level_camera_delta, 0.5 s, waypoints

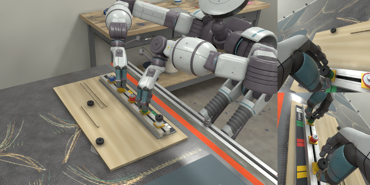R -78 714 1286, -2 100 -3, 0 -3 -100, 37, tips 21 29 153, 34 87 154, 9 87 154. L 37 714 1098, -2 100 -2, 40 2 92, 37, tips 21 -29 153, 34 -86 155, 9 -86 154. Base. Camera 806, 0 52 86, 100 -1 0

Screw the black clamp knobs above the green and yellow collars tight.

R499500500500415498492t500505500i500496500m500495500 L498500500498398499492t500495500i500505500m500504500 B500500500
